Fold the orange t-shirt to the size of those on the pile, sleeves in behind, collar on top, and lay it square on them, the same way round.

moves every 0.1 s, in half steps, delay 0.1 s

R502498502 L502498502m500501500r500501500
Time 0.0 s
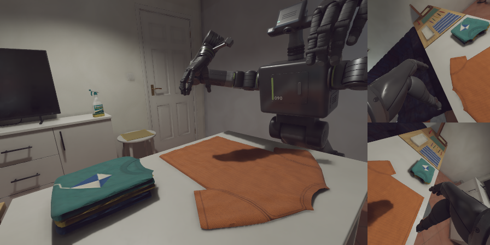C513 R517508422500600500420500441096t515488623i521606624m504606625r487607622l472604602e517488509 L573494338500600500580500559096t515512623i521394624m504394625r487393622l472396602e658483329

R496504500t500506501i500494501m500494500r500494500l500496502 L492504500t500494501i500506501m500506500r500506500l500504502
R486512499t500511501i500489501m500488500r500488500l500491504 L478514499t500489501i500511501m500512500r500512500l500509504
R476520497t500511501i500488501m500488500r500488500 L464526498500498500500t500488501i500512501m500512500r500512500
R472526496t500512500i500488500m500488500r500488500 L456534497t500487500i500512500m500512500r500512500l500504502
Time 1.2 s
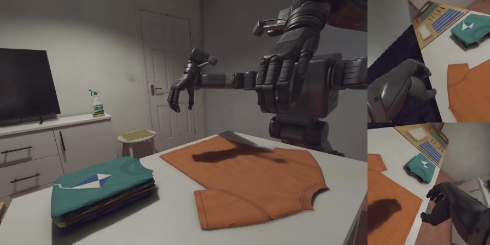C513 R499527419500600500420501441038t516521623i521574625m504575625r488574622l473576609e517498511 L545517334501600501578499563032t516474623i521429625m504426625r488426622l472424609e638491331

R462550494t500505500i500497500m500498500 L437564492498496502500t499505501i500498500m500501500
R462552494t501521496i500490498m500495499 L440566494500496500500
R464552494t500501500i500498500m500499500 L442564493500496500500
R468550494t499494501i500503500m500501500 L444564495500496502500
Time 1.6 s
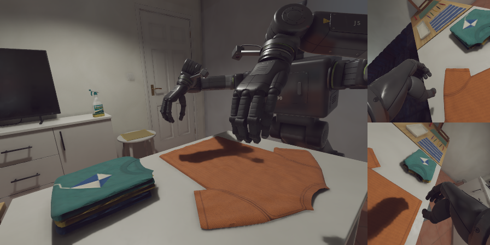C513 R491537418501600500420501441021t516532622i521567624m504570625r488573622l473576609e516503510 L533530333501600501576499565036t515478624i521427625m504427625r488427622l472424609e629496335

R470548496i500506501 L450566495498496502500t500501500
R474548496 L456562495498496502500
R476546495 L462558494498496500500
R480544495 L464558496500496500500e467522522
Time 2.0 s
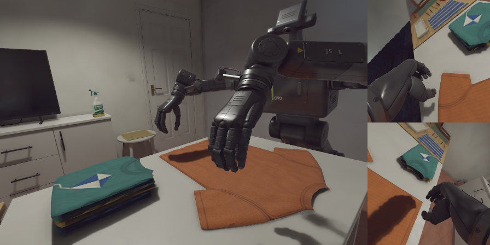C513 R486546417500600500420501441036t515522624i521572625m504573625r488573622l473576609e516506510 L524541332500600500575500566037t515479624i521427625m504427625r488427622l472424609e622501338

R482542497 L470554498500496502500
R486540499 L474552498500496502500
R488534499 L480546499
R492532498 L482544499500498500500
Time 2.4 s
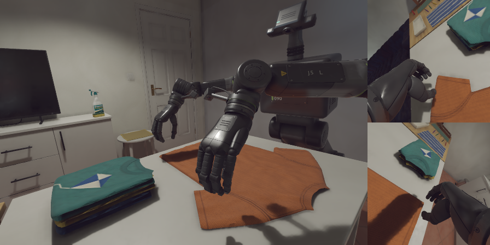C513 R482556416500600500420500441036t515521624i521573625m504573625r488573622l473576609e517511509 L517553331500600500573500568037t515479624i521427625m504427625r488427622l472424609e615506343

R494528498 L486538499500496500500
R496526498 L488534499
R496522498 L494528498
R498518500 L496524498
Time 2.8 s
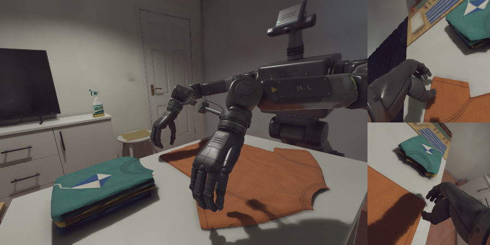C513 R480561416500600500420500441036t515521624i521573625m504573625r488573622l473576609e517513508 L514561331500600500572499570037t515479624i521427625m504427625r488427622l472424609e612510345

R500510500 L498516500
hold
R502498500
hold
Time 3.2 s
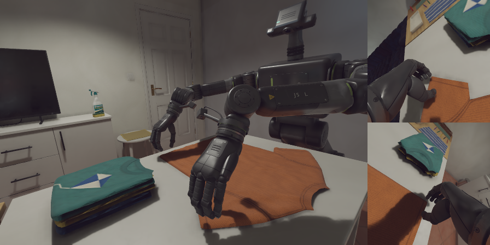C513 R480563416500600500420500441036t515521624i521573625m504573625r488573622l473576609e517514508 L514563331500600500572500570037t515479624i521427625m504427625r488427622l472424609e611511346

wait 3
R502496500 L504496500
R504494500 L504494500
hold
hold
L504498500500498500500
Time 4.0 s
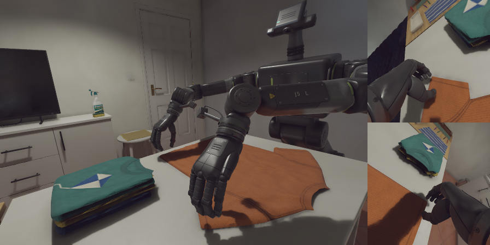C513 R480563416500600500420500441036t515521624i521573625m504573625r488573622l473576609e517514508 L514563331500600500572500570037t515479624i521427625m504427625r488427622l472424609e612511346

hold
R502498500 L502500500
R502504500 L502506500
R502512500 L502512500
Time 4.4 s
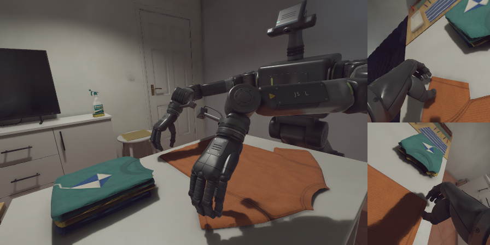C513 R480563416500600500420500441036t515521624i521573625m504573625r488573622l473576609e517514508 L514563330500600500571500570037t515479624i521427625m504427625r488427622l472424609e612511346

R502520500 L504520500
R500522500 L504522500498500502500
R500520500 L504522500
R502516500 L502516500
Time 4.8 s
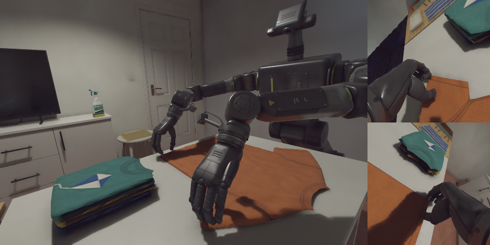C513 R480568416500600500420500441036t515521624i521573625m504573625r488573622l473576609e517516508 L514568330500600500571501570037t515479624i521427625m504427625r488427622l472424609e612514346

L502508500
hold
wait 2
R502498500 L502500500
R502502500 L502502500
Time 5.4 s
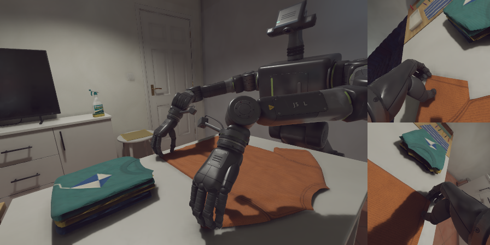C513 R480569416500600500420500441036t515521624i521573625m504573625r488573622l473576609e517517508 L514569330500600499571501570037t515479624i521427625m504427625r488427622l472424609e612515346

R502504500 L502504500
R502506500 L504504500
R502504500 L504506500
R502506500 L504506500
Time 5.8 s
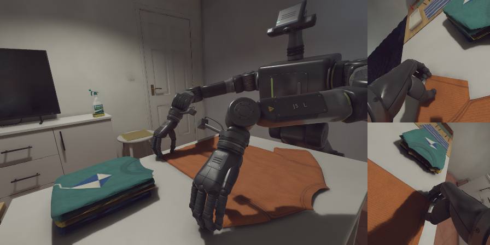C513 R480570415500600500420500441036t515521624i521573625m504573625r488573622l473576609e517517508 L514570330500600499571501570037t515479624i521427625m504427625r488427622l472424609e612515346

R502504500 L502506500
R502506500 L502506500
L502508500
R502508500
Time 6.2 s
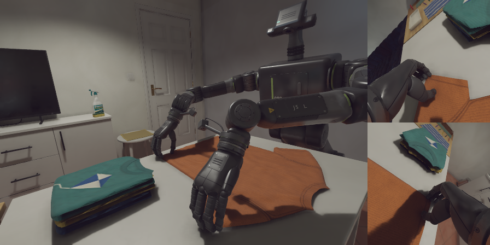C513 R480571415500600500420500441036t514521624i521573625m504573625r488573622l473576609e517517508 L514571330499600499571501570037t515479624i521427625m504427625r488427622l472424609e612516347

Rt501499501m500500501
Li500500501
R502506502
Lt501500501
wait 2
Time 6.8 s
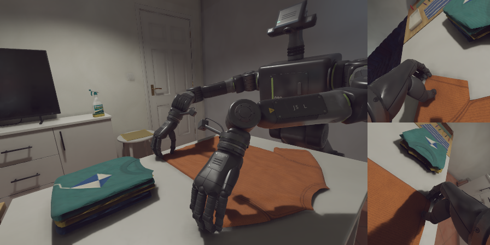C513 R480570415500600500420500441036t515521625i521573625m504572625r488573622l473576609e517517507 L514570330499600499571501570037t515480625i521428626m504427625r488427622l472424609e611516347

Rt502499500
Li500499500
hold
Lt501499500i500498500
Rm500501500
Lt501499499
hold
hold
Li501498500
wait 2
Rt501504500i500496500m500496500r500495500l500496500 L504506502t500496500i500504500m500504500r500505500l500504500
R506506502t500505500 L506506504l500505500
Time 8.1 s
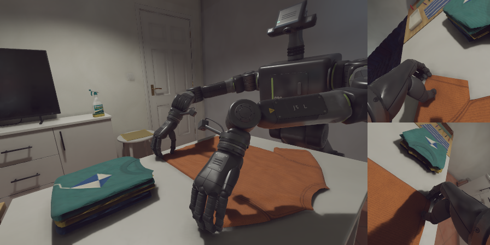C513 R480571415500600500420500440036t515521624i521572625m504572625r488572622l473575609e517517507 L514571330499600499571501570036t515479624i521427625m504428625r488428622l472425609e612516347

R508506504i500495500m500495500r500495500l500496500 L508506506m500504500r500505500l500505500
R508506506t501505500i500495500m500496500r500495500l500495500 L508506506t500496500i500505500m500504500r500505500l500505500
R508506508t501505500i500495500m500496500r500495500l500495500 L508506506m500504500r500505500l500505500
R508506508t501505500i500495500m500496500r500495500l500495500 L508506508t500497500i500505500m500504500r500505500l500505500
